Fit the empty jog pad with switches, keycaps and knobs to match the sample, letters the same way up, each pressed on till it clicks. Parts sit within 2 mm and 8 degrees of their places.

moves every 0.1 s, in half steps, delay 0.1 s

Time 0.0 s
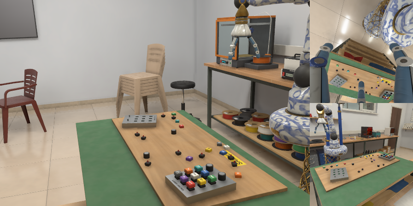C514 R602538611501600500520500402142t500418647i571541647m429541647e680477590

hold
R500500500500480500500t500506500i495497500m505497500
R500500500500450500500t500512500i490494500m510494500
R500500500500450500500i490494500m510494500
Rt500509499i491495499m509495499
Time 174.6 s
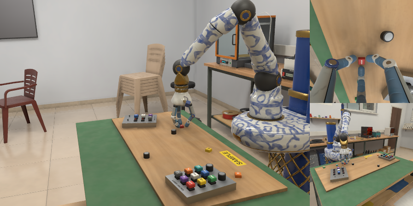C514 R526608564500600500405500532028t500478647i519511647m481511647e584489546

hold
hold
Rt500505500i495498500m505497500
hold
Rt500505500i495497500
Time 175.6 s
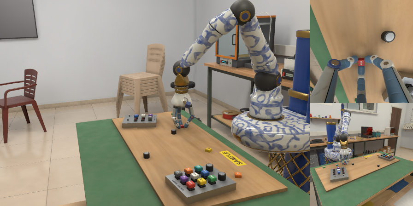C514 R526608564500600500405500532019t500482647i515509647m485508647e583490545

Rm506497497
Rt500505498
hold
R500492500
R500474500
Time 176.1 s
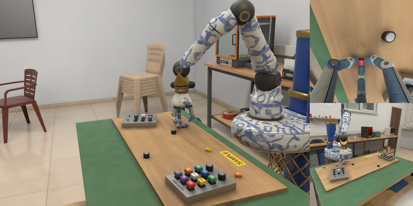C514 R527608564500600500405500532018t500482646i515509646m486508646e583490545

R493456505i495496498m504497498
R481446515500502500500t500504499i496497498m503497499
R467450527500506500500m503497498
R453460539500510500500i494496497m504497498
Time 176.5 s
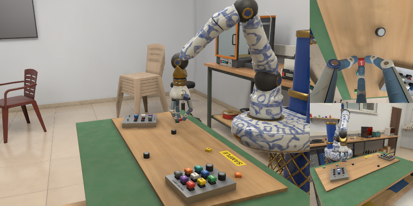C514 R524599566500600500406500533018t500482646i515509647m486508647e586487547

R439474549500512500500i495497498
R428488557500514500500e437538500
R423498562500516500500t500505498
R420500564502516500500i494496497m505497498
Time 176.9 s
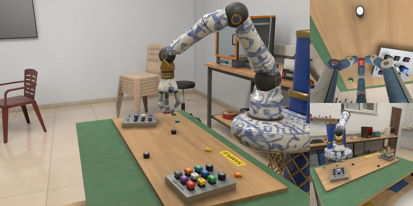C514 R510594577500600500409501542018t500482647i515509647m486508646e578492549

R427500559502514502500t500506497m506496497
R437500550500512502500
R453502539500510502500
R467506527500508502500
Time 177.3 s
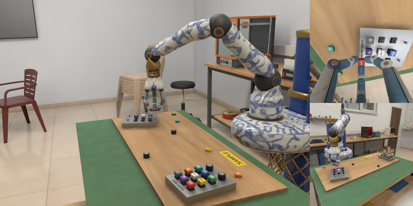C514 R495594588501600500414501551018t500483646i515509647m486508646e563502553

R481508515
R491506507t500504498i495495497m504497498
Rt500503499i496496498m503498499
hold
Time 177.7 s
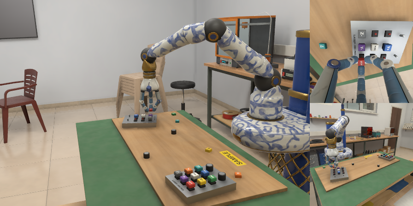C514 R491596591501600500415501553018t500482646i515508646m486508646e559506556

R500500498
Rm504498498
hold
hold
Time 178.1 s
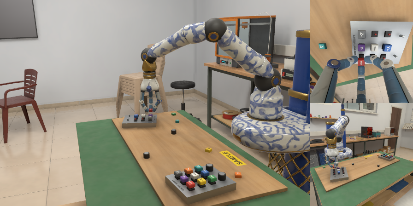C514 R491596591500600500415500553018t500482647i515508647m486508647e559506555

R500508500500506500500
R500514500500510500500
R500516500500508500500
R500514500
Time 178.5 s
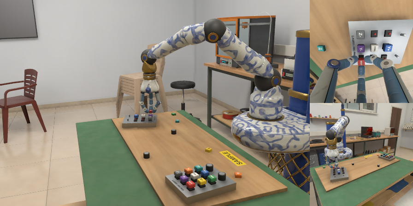C514 R491598591500600500418500557018t500482647i515508647m486508646e559506555

R500512500
R500510500498500500500
R500506500m503497498
hold
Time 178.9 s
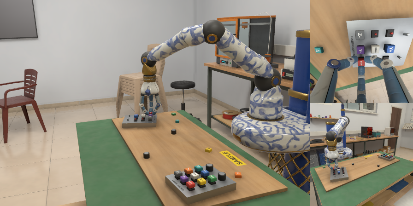C514 R491600591500600499418501557018t500482647i515508647m486508646e558507555

Rt500505498i495496497m503496498
Rm504496498
R500502500t500507497i492495496m507495497
R500506500496500499500t500510496i490493495m510494495
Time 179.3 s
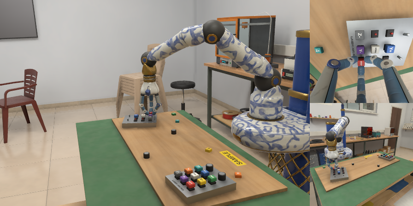C514 R491600591500600499418501557018t500482647i514508646m485508646e557507556

R500512500492500501500
R500514500i490492494
R500516500
R500514498498500500500
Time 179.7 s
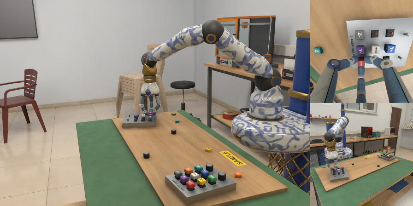C514 R491601591500600495418502557017t500483646i514508646m486507645e557508557

R500512498
R500504498502500498500
R501496496506500499500
R501494496506500499500
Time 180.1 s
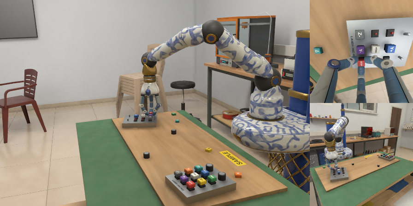C514 R491601591500600496418502557017t500483646i514508646m487507645e557508557

R500494498
R500494498502500500500
Ri491491494
hold
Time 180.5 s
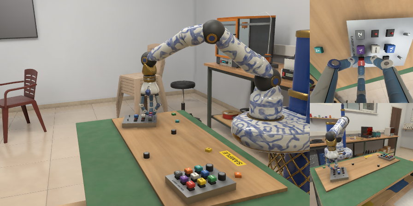C514 R491600591500600499418501557017t500483646i514509646m486508646e558507556

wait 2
Rt500505498i495495498m505497498
Rt500501500i500501500m500501500
Rt500499500i501501500m499501500
Rt500498500i502501500m499501500
Rm499501499
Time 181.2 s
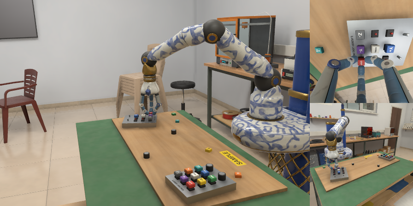C514 R491600591500600499418501557020t500481647i515510646m485509647e558507556

hold
hold
Rm499501501
Rt500499500i501500500m498501501
hold
Ri502500500
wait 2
R500488500
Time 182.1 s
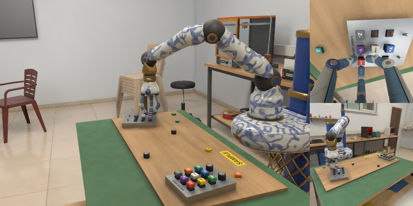C514 R491600591500600499418501557025t500479647i518510646m482510647e558507556

R502476498500498500500t500499500i501501501m499501500
R509468483500488500500
R520468465500476500500i501501500m499501500
R532480444500462500500e539468472
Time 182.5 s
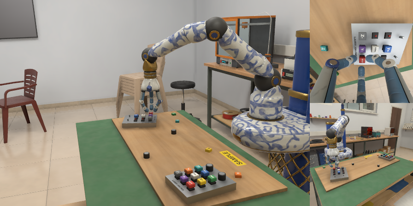C514 R493595589500600499415500552027t500479647i519511647m482511647e560505555

R540492428500450500500
R550498409500440498500
R558500398502432498500
R561500392502426500500
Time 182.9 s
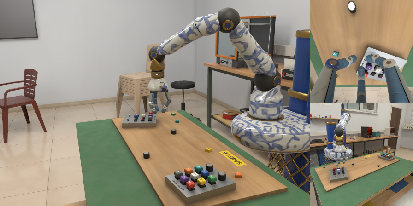C514 R502593572500600499401500515027t500478647i519511646m481511647e570497550

R561500391500426500500
R561500391500426498500
R561498391500426498500
R561498391500426498500
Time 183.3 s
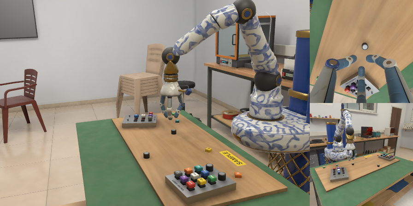C514 R516593549499600500408499461027t500478647i519511646m481511647e584488547

R560500392500426498500
R559500392500428498500e535490488
R559500390498428498500e531494483
R561506391498426500500
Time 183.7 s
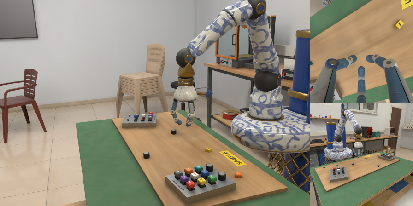C514 R529593526500600500442500418027t500478647i519511646m481511647e593485546

R560512394500428500500
R552522407500438500500
R543530424500448498500
R531530446498462498500
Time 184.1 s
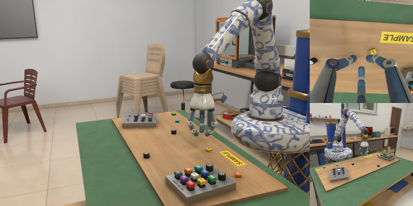C514 R542596505500600501488500401027t500478647i519511646m481511647e597485541

R520522465498476500500
R511512482498488500500
R503504494
hold
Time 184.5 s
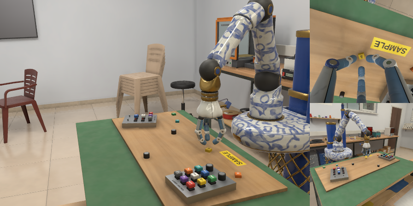C514 R545600498500600500505500400027t500478647i519511646m481511647e597487537

hold
R500500500
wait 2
R500512500
R500526502
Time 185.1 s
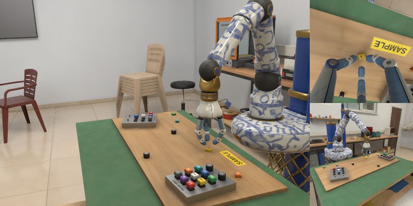C514 R545601499500600500504500400027t500478647i519511646m481511647e596487537

R500532502
R500528500
R500522500
R500514500
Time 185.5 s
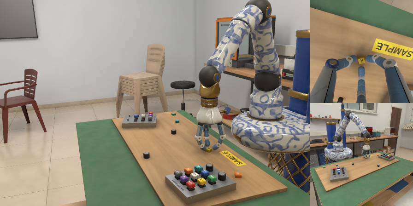C514 R545607499500600500504500400027t500478647i519511646m481511647e594489535

hold
Rt500503500i498499500m502498500
R500502500t500505500i496498500m504497500
hold
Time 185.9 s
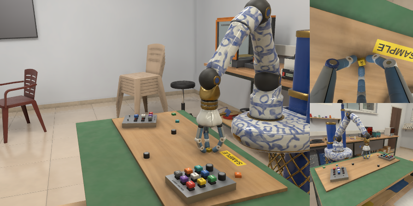C514 R545608499500600500504500400027t500479647i519511646m481511647e593490534

Rt500505500i496498500m505497500
Rt500501500i496498500m502499500
Rt500503498i496498498m504498498
Rt500506497i493496496m508496496
hold
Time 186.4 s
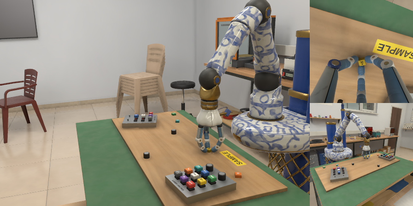C514 R545608499500600500504500400019t500482647i515509647m485508647e593490534

Rm507496497
Ri495497498m506496497
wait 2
R500482500
R500462502500502500500
R491448517500512500500i494496497
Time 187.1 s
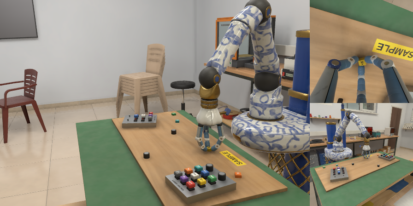C514 R545606499500600500504500400018t500483646i515509646m485508646e594489535

R478446535500524500500
R462450557500540500500
R451458575500556500500
R440476591500568500500e491496515
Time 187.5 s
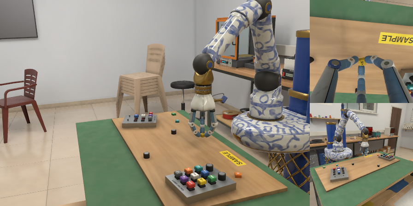C514 R539595508500600499481499402018t500483646i515509646m485508646e597486541

R434492605500576498500
R429500608502580500500
R429500610502582500500
R431500608500582500500
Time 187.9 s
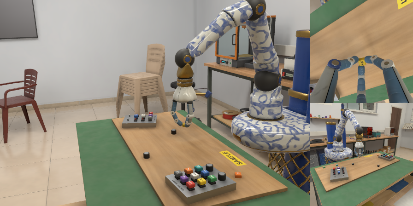C514 R525593529500600500431500427018t500483646i515509646m485508646e593486544

R431500610500580500500
R431500610502580502500
R429500610502580502500i495495497e441534500
R429500610500580502500e435542503
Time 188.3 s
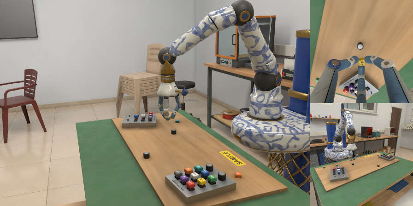C514 R509593552500600500402500480018t500483646i515509646m485508646e582490545

R429500608500580502500
R431500610502580502500
R432500606502580502500
R440500593500570502500
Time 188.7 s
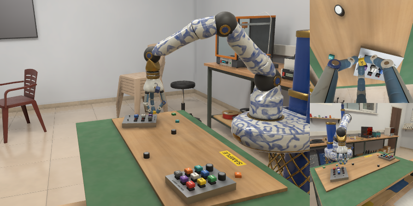C514 R494593576500600500408500539018t500483646i515508646m486508646e567500548

R451502575500556502500
R464508555500540502500
R476516536502526502500
R489512516502514502500
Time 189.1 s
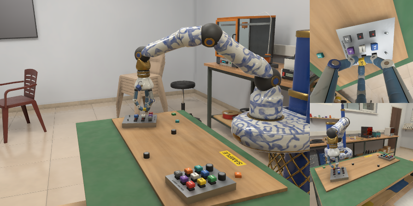C514 R484594590501600500429501570018t500483646i515508646m486508646e555510555

R497506506
hold
hold
R500500498
